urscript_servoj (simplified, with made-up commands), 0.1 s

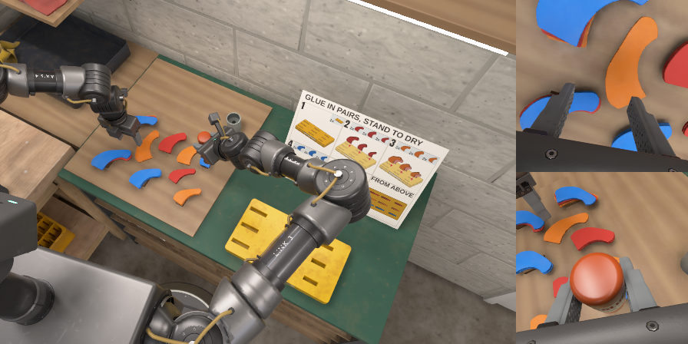R joints 97 32 -117 107 -16 -8 -85, 580 -44 158, 34 69 -64, 90 -44 0, 39. L joints 100 23 -120 91 -64 9 -25, 562 210 77, 0 0 -100, -5 -100 0, 59. Torso joints 775. Base. Camera 75 -356 1116, 43 12 -90, 29 -96 1
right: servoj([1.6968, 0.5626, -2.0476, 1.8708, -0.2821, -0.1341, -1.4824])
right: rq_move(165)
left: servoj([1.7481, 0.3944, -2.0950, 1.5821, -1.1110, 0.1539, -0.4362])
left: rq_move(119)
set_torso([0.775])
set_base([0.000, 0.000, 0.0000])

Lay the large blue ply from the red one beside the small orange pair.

right: servoj([1.6961, 0.5631, -2.0477, 1.8714, -0.2813, -0.1351, -1.4831])
right: rq_move(188)
left: servoj([1.7735, 0.4492, -2.1279, 1.6607, -1.0879, 0.1461, -0.6060])
set_torso([0.776])
set_base([0.000, 0.000, 0.0001])
